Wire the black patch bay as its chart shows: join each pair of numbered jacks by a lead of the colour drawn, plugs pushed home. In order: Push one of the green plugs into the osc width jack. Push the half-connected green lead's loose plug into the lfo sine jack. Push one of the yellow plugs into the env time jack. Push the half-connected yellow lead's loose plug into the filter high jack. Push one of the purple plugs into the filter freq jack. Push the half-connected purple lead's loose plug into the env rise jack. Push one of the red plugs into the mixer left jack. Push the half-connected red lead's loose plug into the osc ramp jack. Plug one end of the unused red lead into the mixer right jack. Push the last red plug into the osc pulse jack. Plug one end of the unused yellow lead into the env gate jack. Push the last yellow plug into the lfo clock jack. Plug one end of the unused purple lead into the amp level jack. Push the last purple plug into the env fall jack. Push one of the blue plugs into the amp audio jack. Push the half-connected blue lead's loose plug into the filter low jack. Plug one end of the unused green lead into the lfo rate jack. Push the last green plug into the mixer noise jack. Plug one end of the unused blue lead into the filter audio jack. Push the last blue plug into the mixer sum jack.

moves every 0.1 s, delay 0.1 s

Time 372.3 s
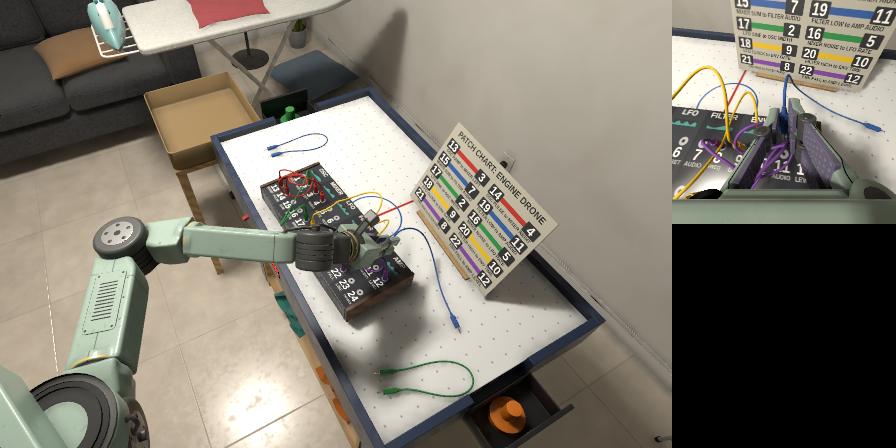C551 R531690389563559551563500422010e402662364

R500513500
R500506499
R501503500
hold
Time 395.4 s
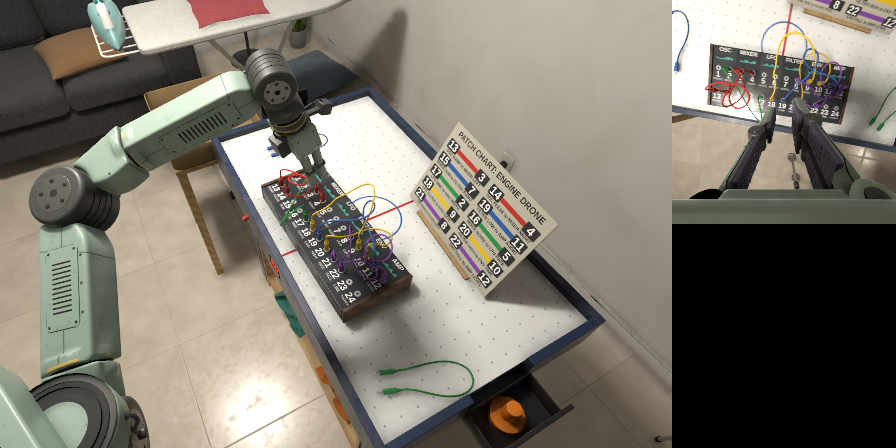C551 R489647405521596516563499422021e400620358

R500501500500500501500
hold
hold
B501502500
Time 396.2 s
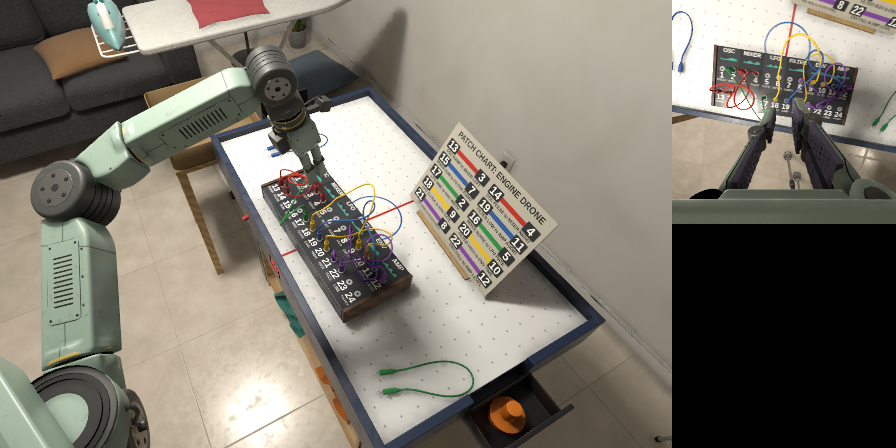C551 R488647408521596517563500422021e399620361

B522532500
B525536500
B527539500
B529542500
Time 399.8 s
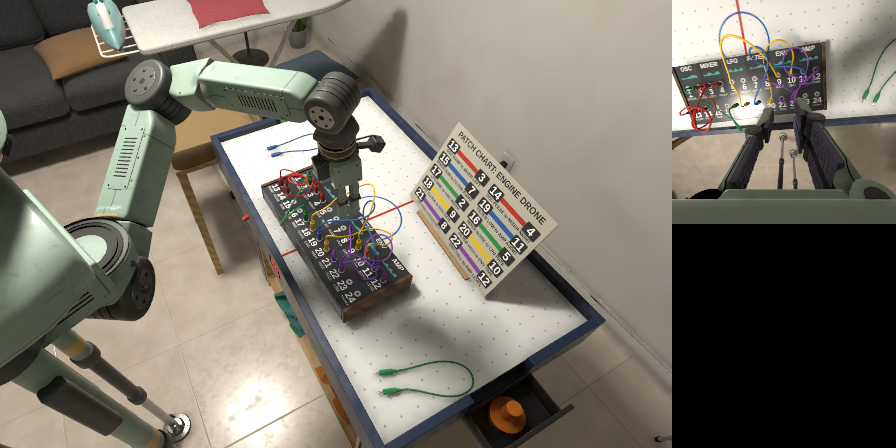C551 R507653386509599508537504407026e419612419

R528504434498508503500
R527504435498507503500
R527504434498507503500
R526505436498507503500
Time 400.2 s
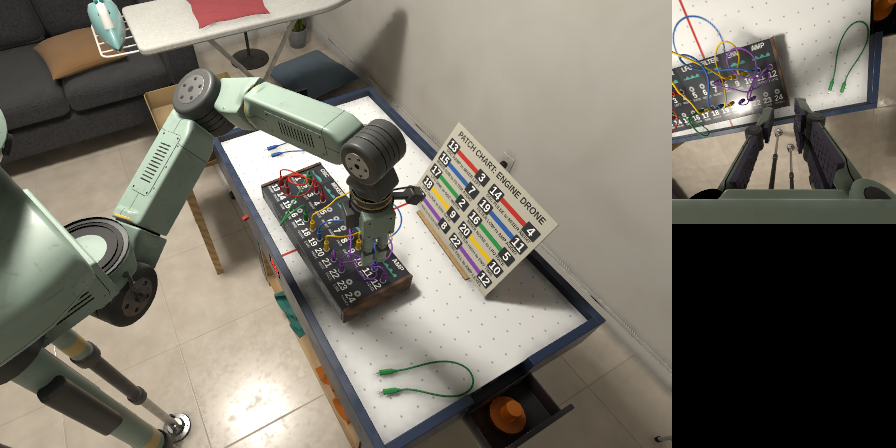C551 R519654358505600505526504404026e443611411

R525508439497507502500
R523515445497506501500
R519527458498505501500
R513540471498504501500
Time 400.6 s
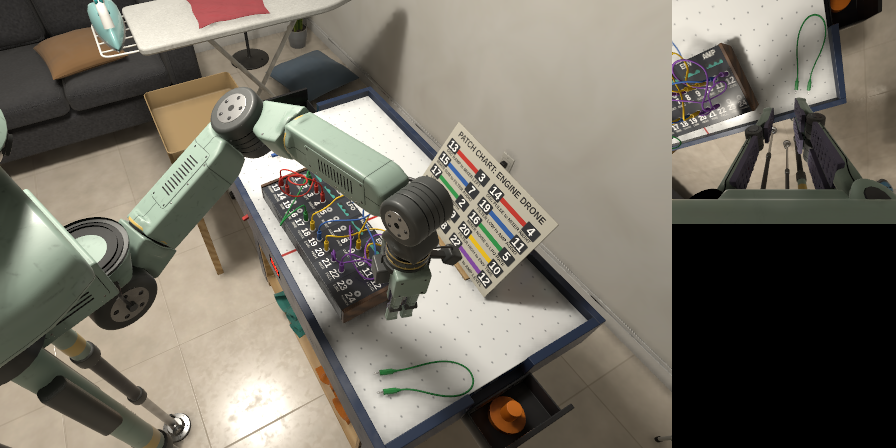C551 R529659334501600502517502401026e463611397

R508555484499503501500
R503565494499502500500e512534507
R501566500e508535510
R500564501499501500500e505530509
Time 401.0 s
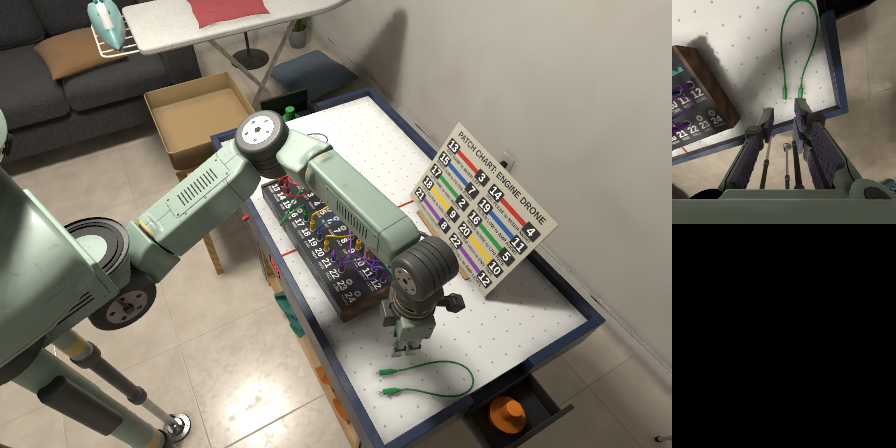C551 R532682328500600501513501401026e471621394

R500552501e505525505
R500540500e503519504
R500527500
R500516501
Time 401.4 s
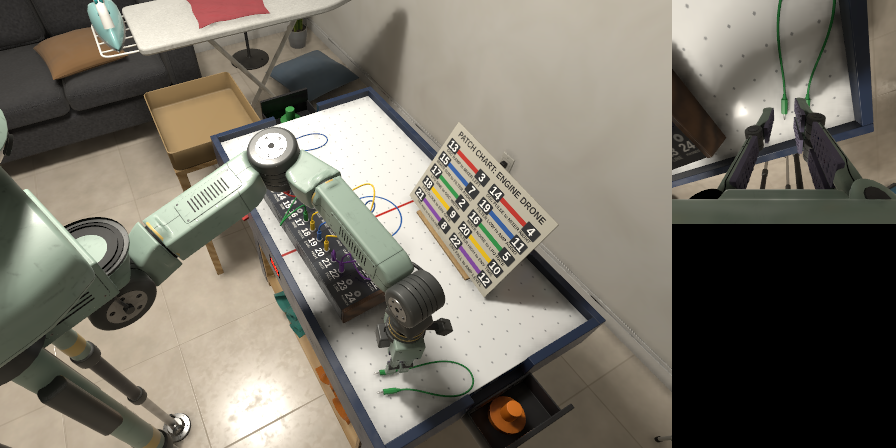C551 R532702328499600500512500401026e474632396

R500506501
hold
R500500500
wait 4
R500499499
hold
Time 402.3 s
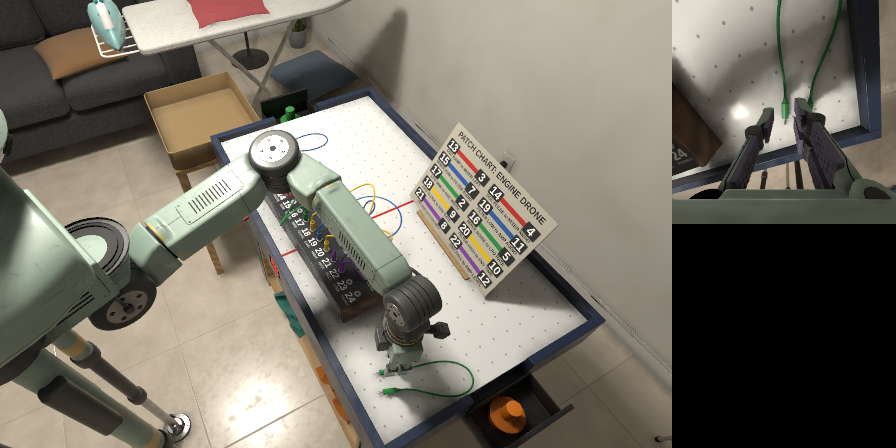C551 R532705328500600500512500401026e474634396

hold
hold
R500507500
R499515500
R499522499499500500500
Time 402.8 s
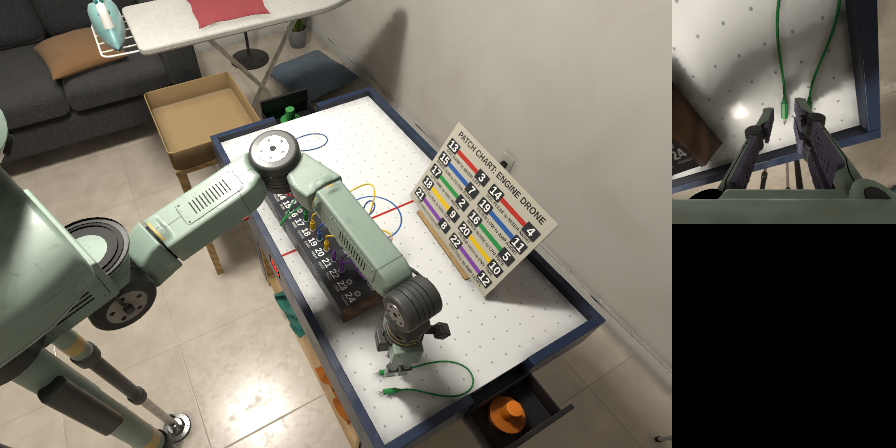C551 R532706328500600500512500401026e474634396

R499524500
R499520500
R500514500
hold
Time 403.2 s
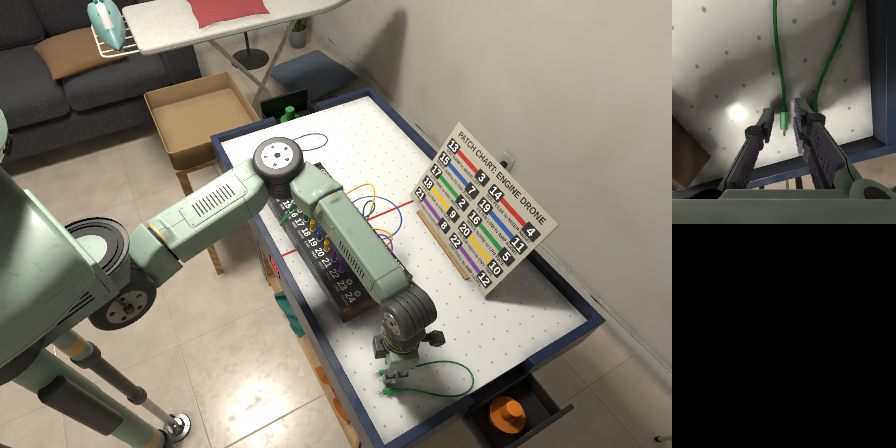C551 R531715328500600500513500401026e475639397

R500502500
R500501500500500500482
hold
hold
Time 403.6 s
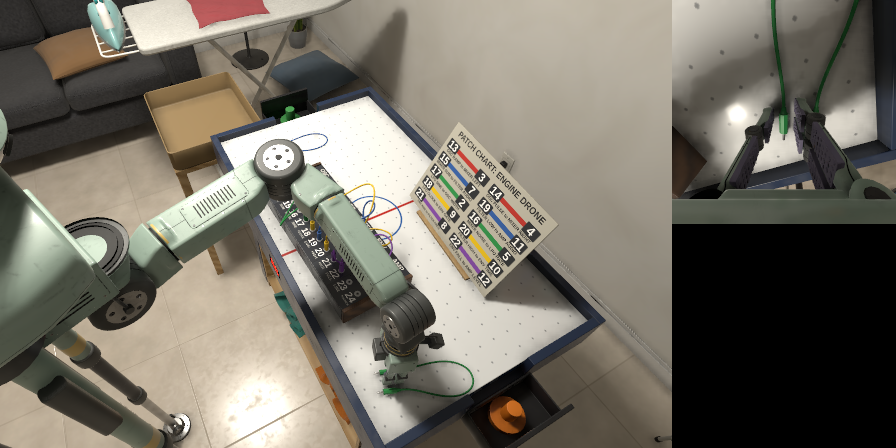C551 R531716328500600500513500401025e475639397

hold
hold
hold
R500500500500500500497
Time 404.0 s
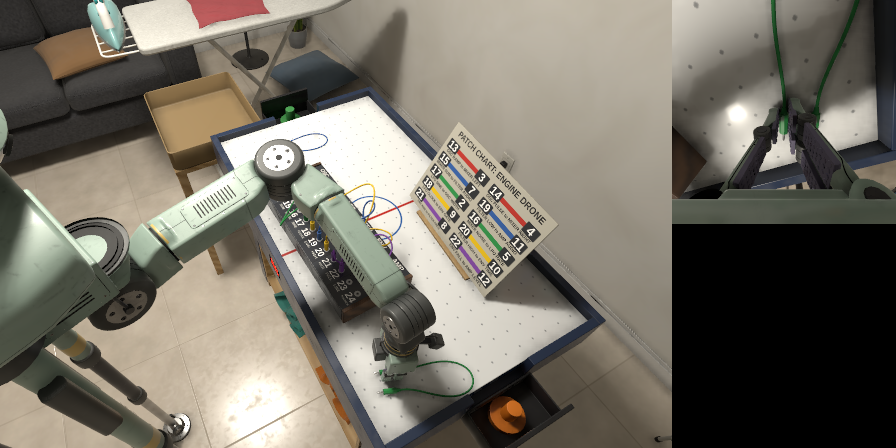C551 R531716327500600500513500401011e475639397

R500500500500500500497
R500500500500500500497
hold
R500500500500500500497
R500500500500500500497
R500500500500500500497
R500500500500500500497
R500500500500500500497
R500500500500500500497
R500499500500500500497
R500494500500500499497
R500486500
R501475501500500499497
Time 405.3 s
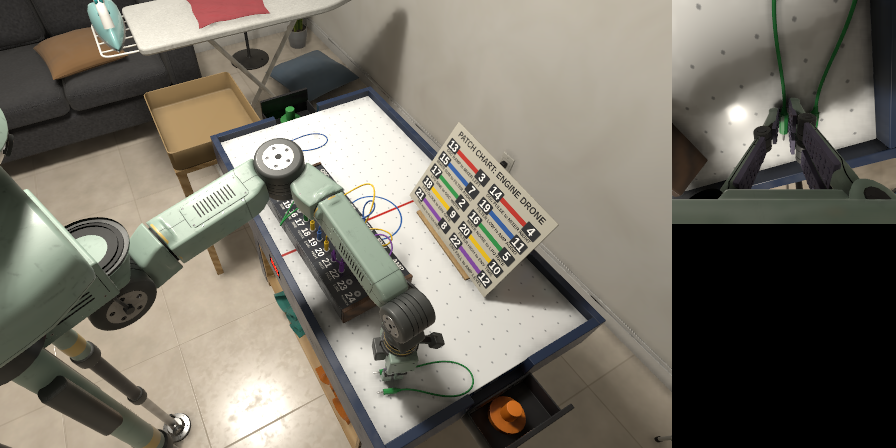C551 R531716327500600500512500401010e475639397

R501466502501500499497
R503455504501499498497
R504444506501499497497
R507437510502499495497
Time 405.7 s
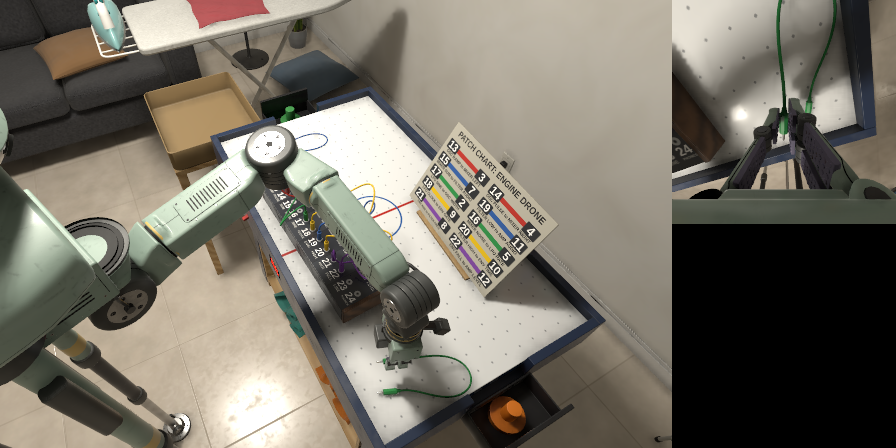C551 R532699329503600501513500401010e473632397

R509434513502499493497e487472501
R511433515503498492500e490484503
R513431518503498491497e490484502
R513434519503498491497e489478499
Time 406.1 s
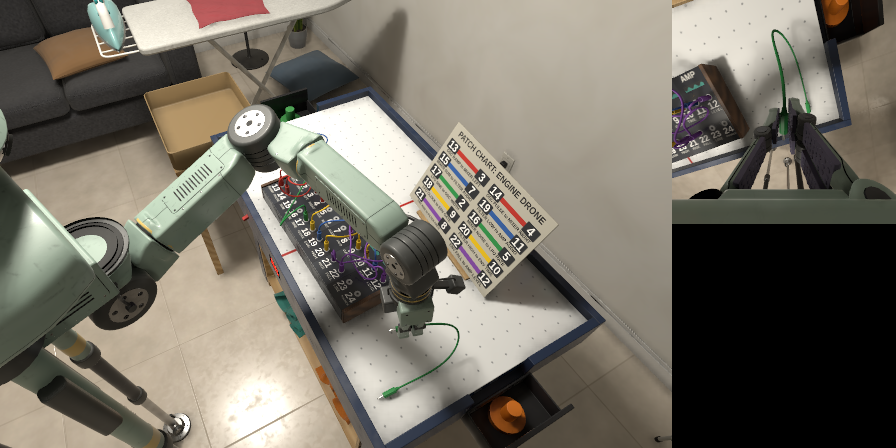C551 R536671334513599504515502401010e467621398

R514433519503498491500e492483498
R514435520503498490500e494485496
R515439521503498490497e494483494
R518446525503498491500
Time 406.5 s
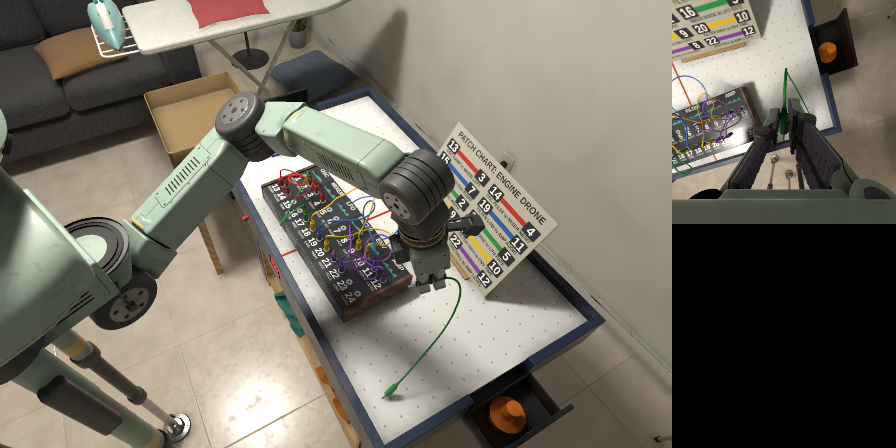C551 R542644342526596508518503402010e464614397

R521453529503498492500
R524463537502498493500
R523472542502498494500
R519481551501498495500
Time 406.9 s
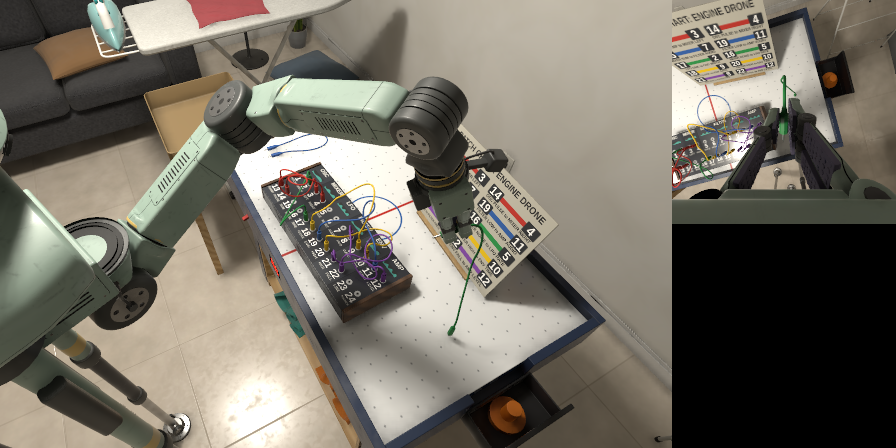C551 R550626356536593512521504402010e461607395

R511490555501498496500
R501495560500498497500
R491498561500498498500
R480499563
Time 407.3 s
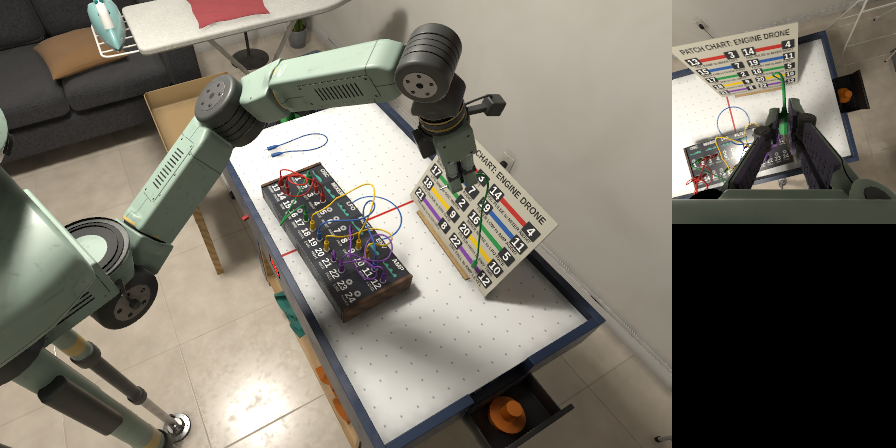C551 R553621379540591513524504403010e456607400

R473499563500498499500
R469500564499498500500e466512527
R468500565499498500500
R469501565
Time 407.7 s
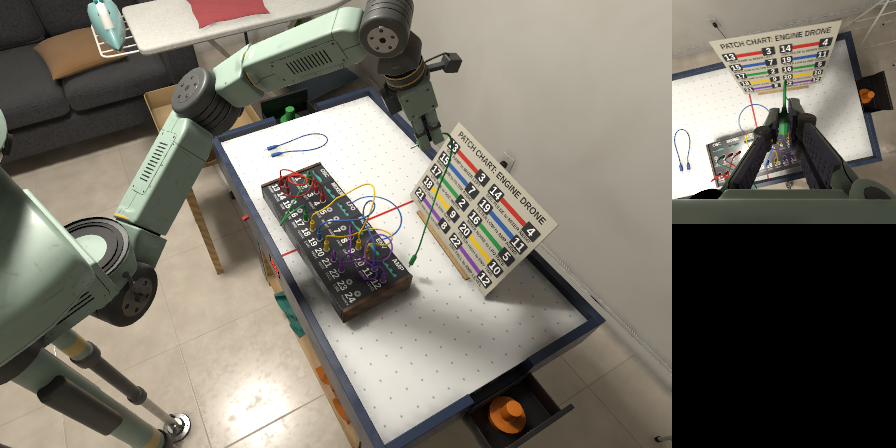C551 R542621405540591513526502404010e443611411

R469501564500498500500
R469500562499498500500
R469501563
R470504561500498500500
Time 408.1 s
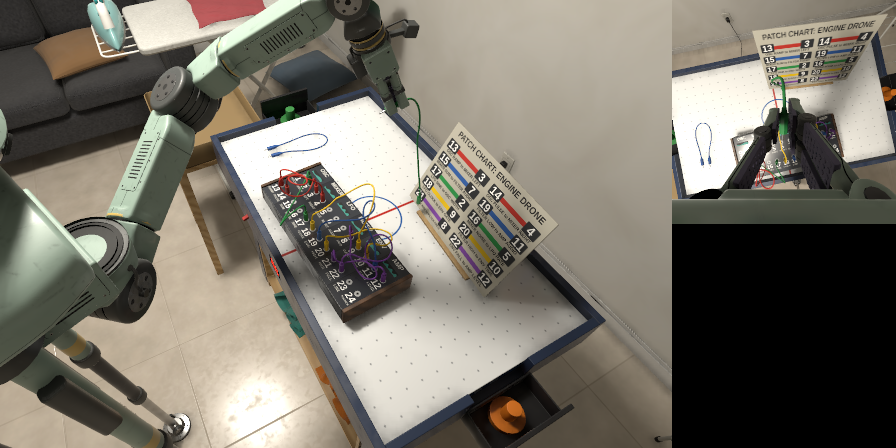C551 R529621432541591513528501404010e430615418

R472509557500498500500
R476517549500498500500
R480525538
R483534523501498498500
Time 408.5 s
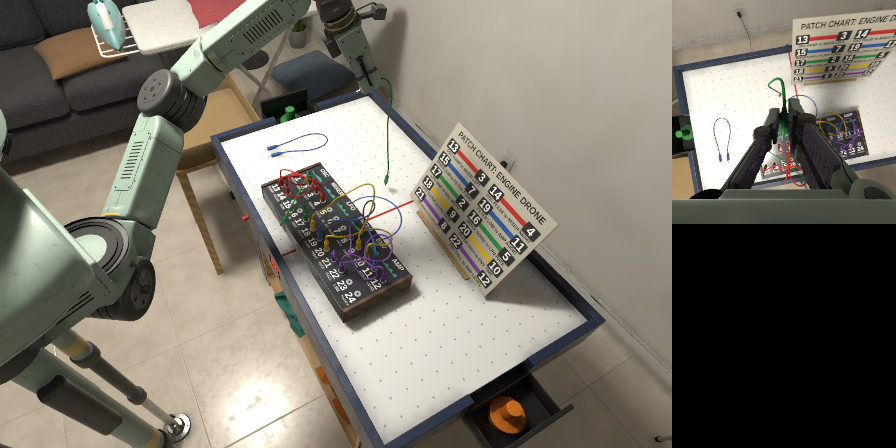C551 R518626454540591513531500405010e421619422

R484539507502499495500
R484541488502499492500
R483543474503500490500
R482542464504500487500
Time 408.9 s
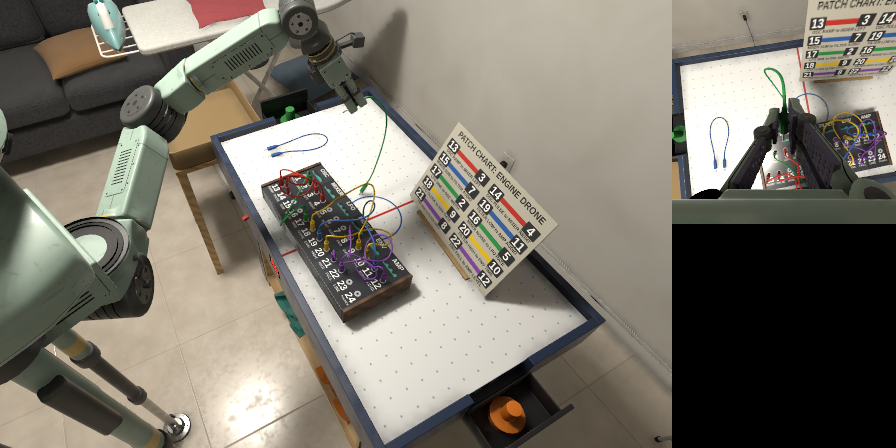C551 R511643454547586517533501405010e407631427

R482543459504500485500
R484545460504501485500
R488549466504501485500
R493555477503501487500
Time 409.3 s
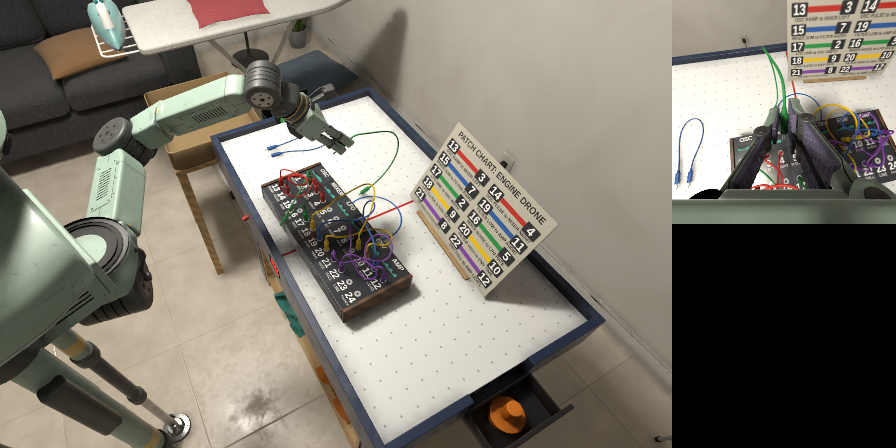C551 R504661439564573523533501405010e384651427

R497558485503500488500
R500556493503500491500
R502553497502500493500
R502543500501500495500
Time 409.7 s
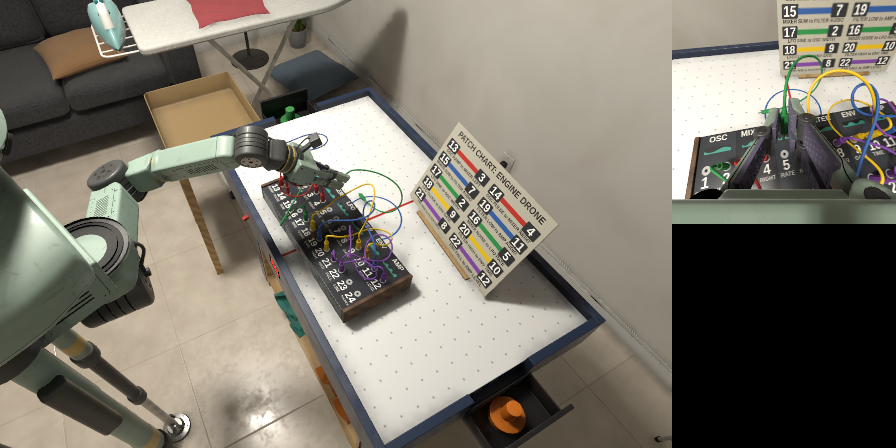C551 R503684433575561526533500405010e373675420

R502532500501500497500
R501517500
hold
hold
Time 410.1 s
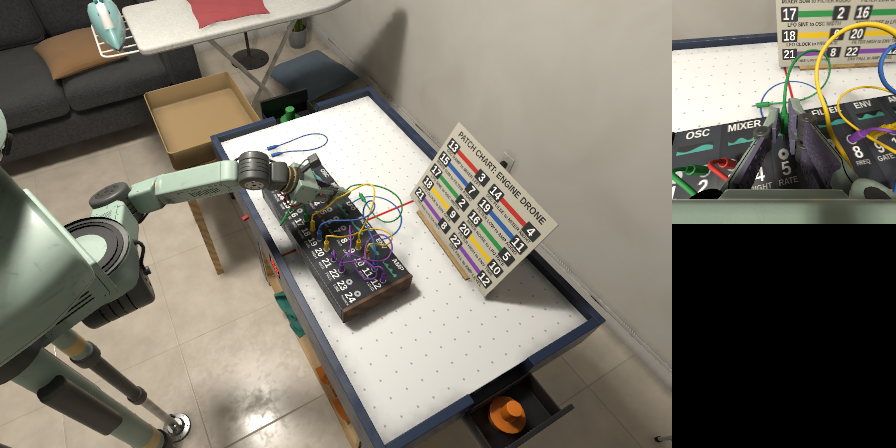C551 R504695433578557526532500405010e370688414

hold
hold
hold
hold
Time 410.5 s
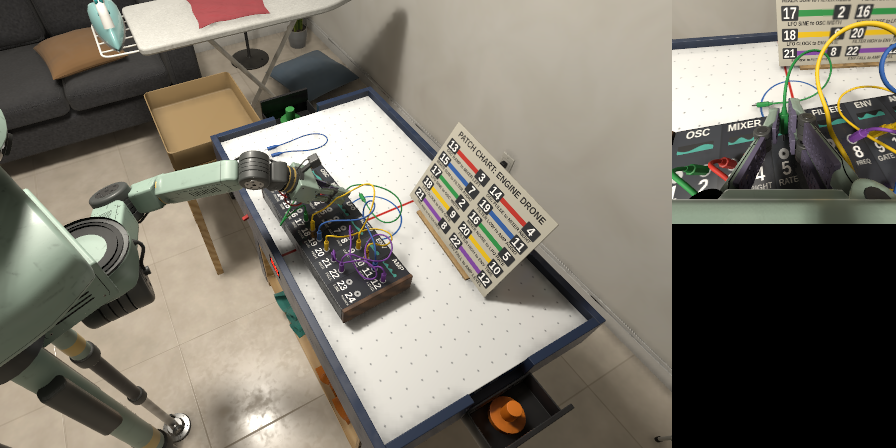C551 R504695433577558526532500405010e370687414

R500504500
R500507500
R500506500
hold
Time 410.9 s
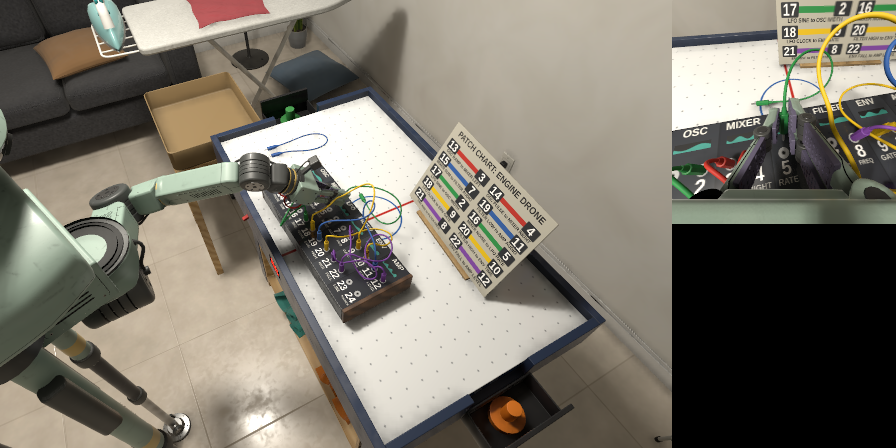C551 R504697433577558526532500405010e370688414

hold
hold
hold
R499503500
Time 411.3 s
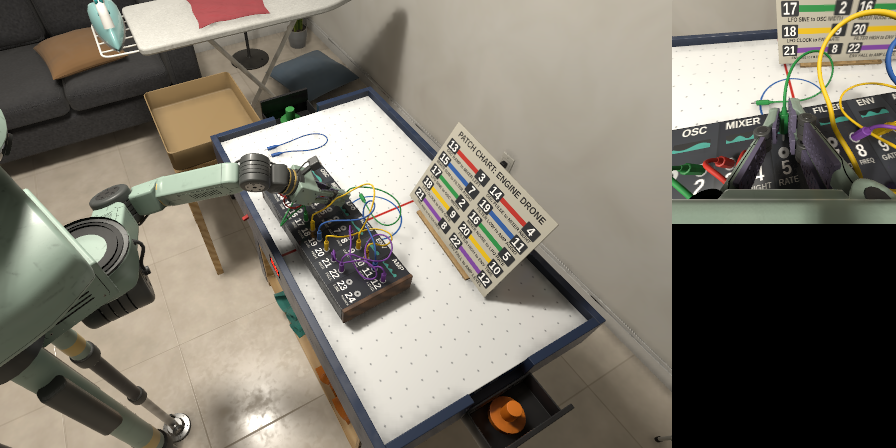C551 R504697433577558526532500405010e370689413

R497505499500500499500
R493505497
R490502496
R492503497
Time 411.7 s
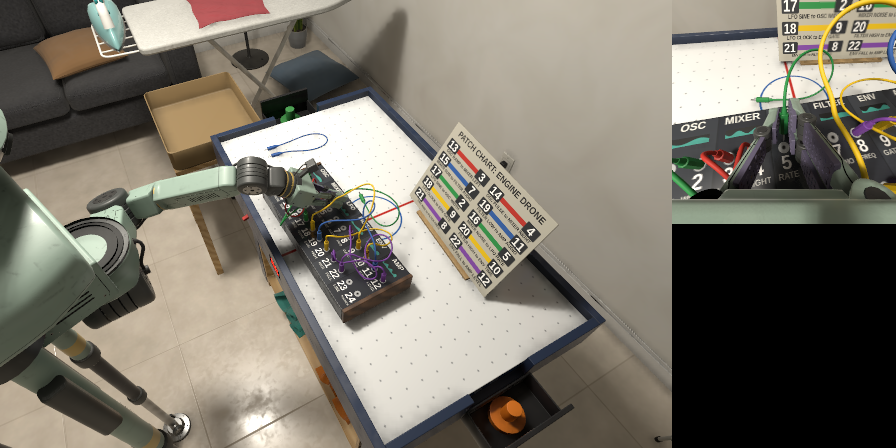C551 R502698432578557527533500405010e368690412

R496505500
R498505500
R496505499500500501500
R496504499498500507500
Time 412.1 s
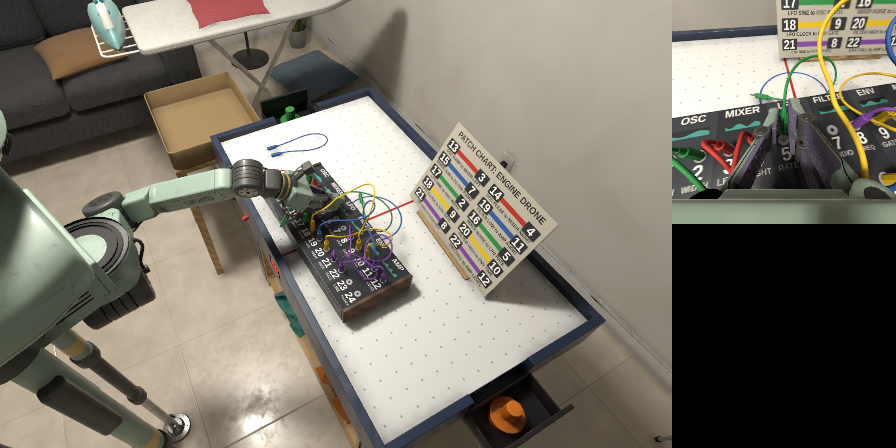C551 R500699432578557526532500405010e366691410

R496504499496499513500
R496503499494499517500
R495503499494500517500
R494502499494500518500
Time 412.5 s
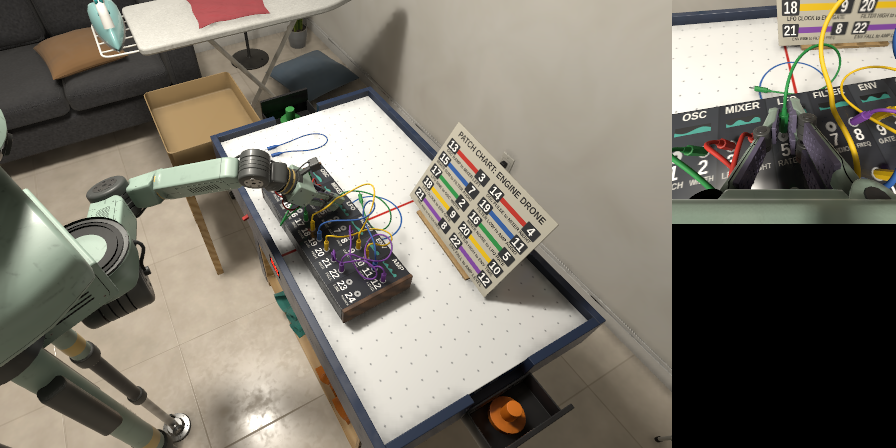C551 R500699432569569523533499405011e370684415

R495502499494500517500
R497502500495500517500
R497502500495500517500
R496501499495499517500
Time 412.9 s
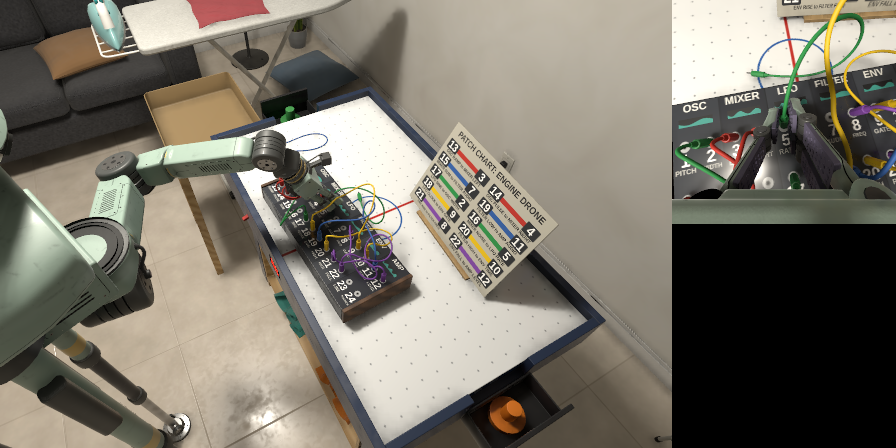C551 R499699431552584517532500405011e378671423

R497501499495499516500
R498501499497500511500
hold
hold
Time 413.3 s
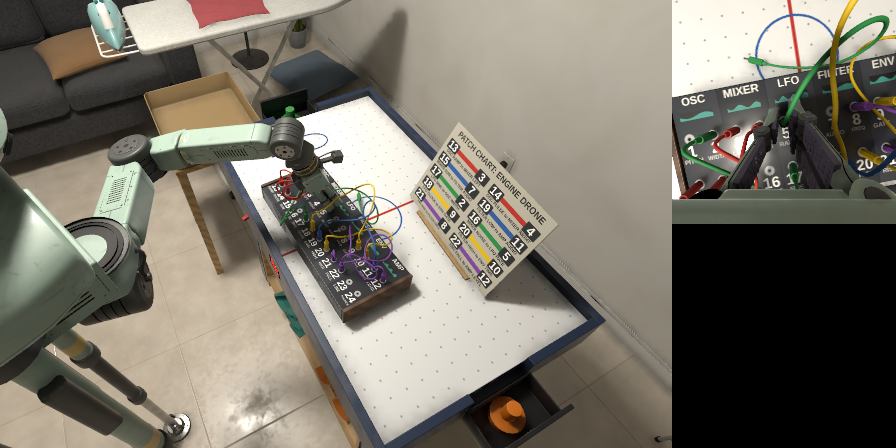C551 R498699431537592513533500405011e387662427

R498502500499500501490
R499505500
R499507500
R499510500
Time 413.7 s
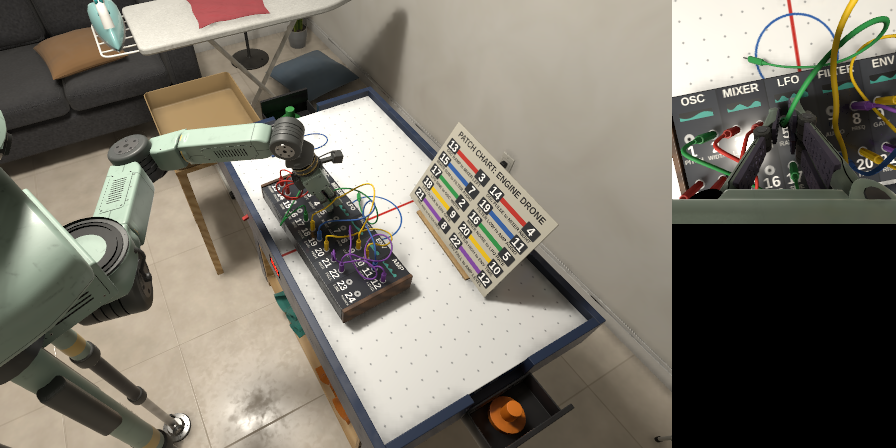C551 R498699431537592512532500405011e387662427

R499510500
R499512500
R499514500
R499516500
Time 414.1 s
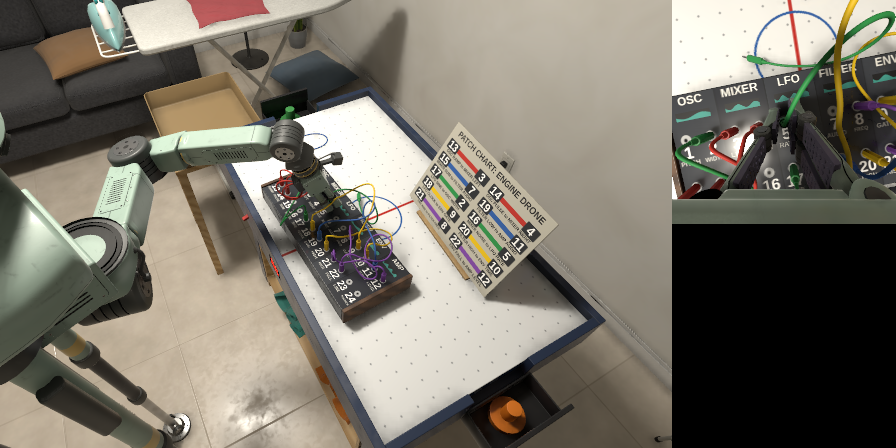C551 R498701431537592512532500405010e387663427

hold
hold
R499507500
R499502500499500502510
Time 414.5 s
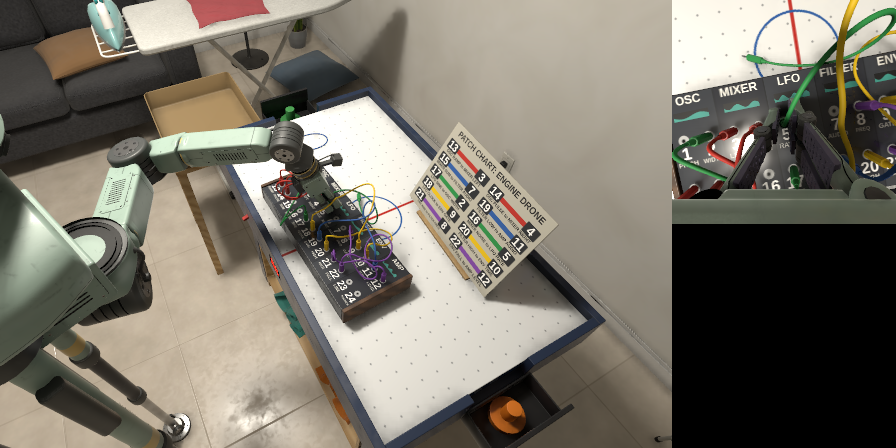C551 R498701431538592513532500405010e387664427

R499500500
hold
hold
hold
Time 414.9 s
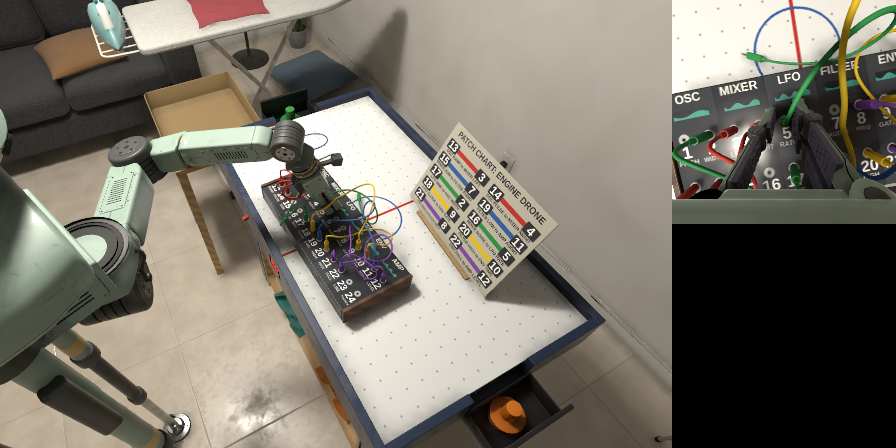C551 R498701431536592512532499405021e387663427

hold
R499496499
R497491499
R495483498501501501500
R493474497501502501505
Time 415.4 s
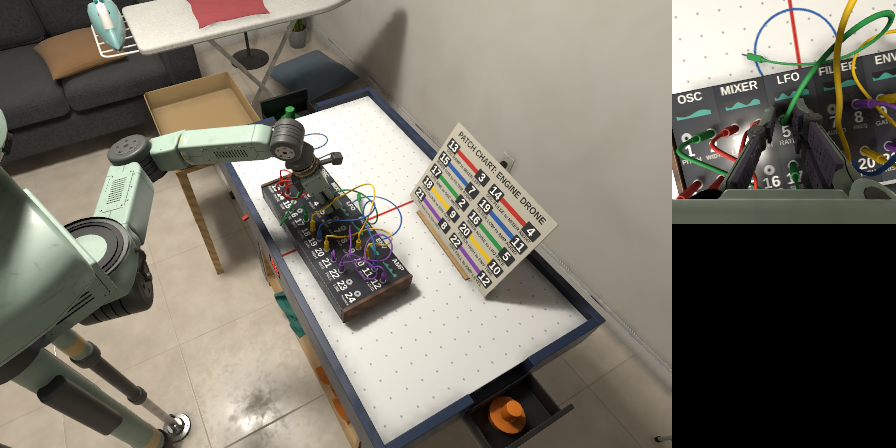C551 R497699431536593512532500405021e387662427

R494459497502505502500
R495448498503508503500
R498440498505512505500
R502437500506516507500
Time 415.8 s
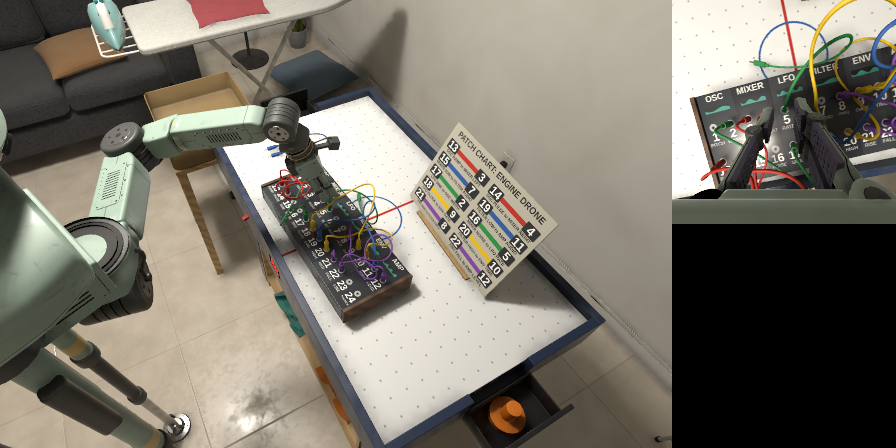C551 R495684430534593512526503404026e387652427

R507443503507521509500
R513455507508527511500
R520471512509534513500
R527483516510540515500e542469494
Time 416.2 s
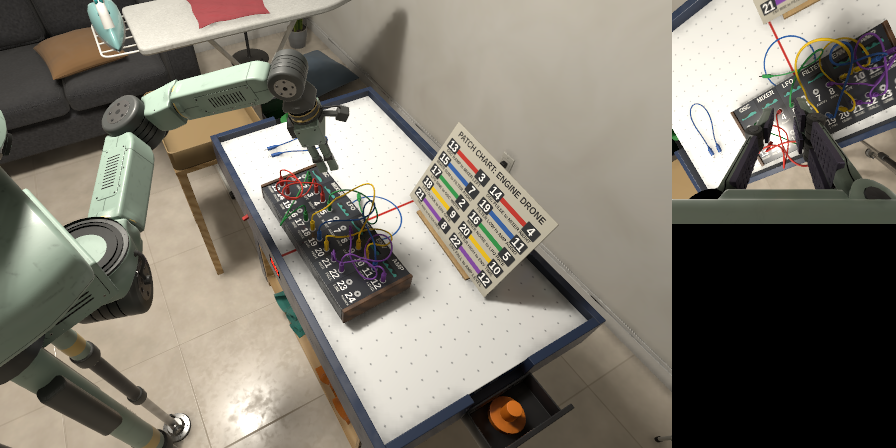C551 R497661431526596513496514401026e397635427

R530494520509544517500e547474492
R531499522508546517500
R530505521506546517500
R529511521505545517500
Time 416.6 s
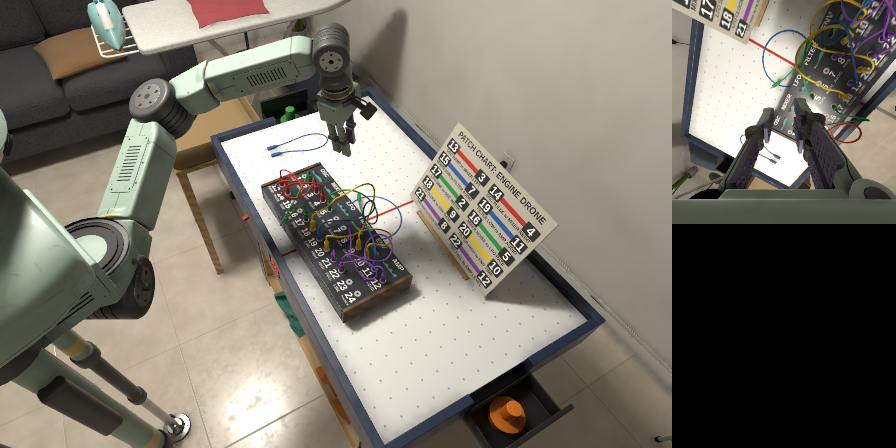C551 R509656439511599512437517424026e417626425

R523523518503540515500
R516536513502533512500
R509553509501526510500
R504565505500520508500
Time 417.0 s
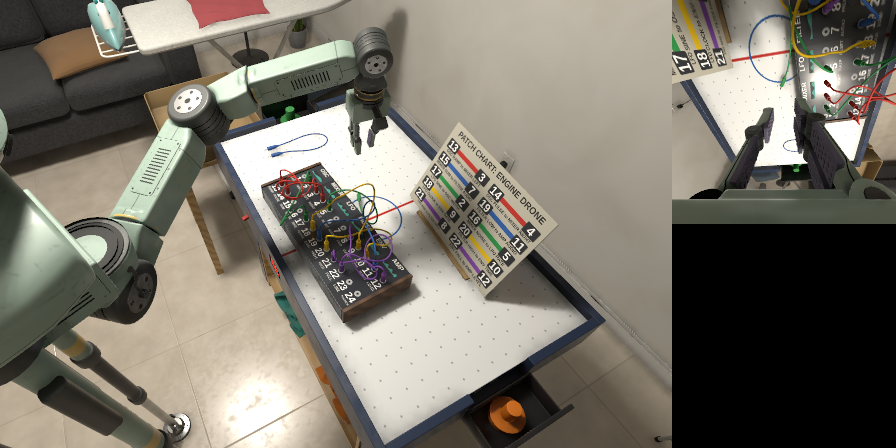C551 R518664446497599513404501471026e434627421

R501569502500516506500
R499564501500512504500
R499555500500509503500
R500541500499506502500
